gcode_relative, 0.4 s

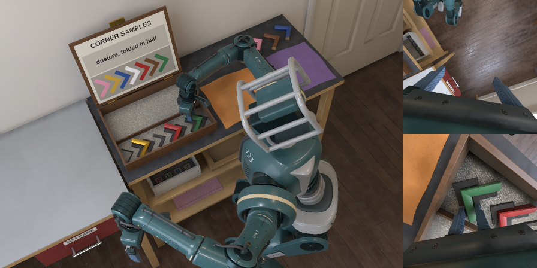R 402 -254 27, 1 -1 -100, 12 99 0, 24. L 386 388 305, 0 0 -100, 0 100 0, 110. Base. Camera 39 806 1521, 17 -54 -83, -98 -19 -8

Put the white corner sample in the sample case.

T1 G91 G1 X-13.3 Y-37.5 Z55.2 A0.1 B-0.1 C-0.5 S33.8
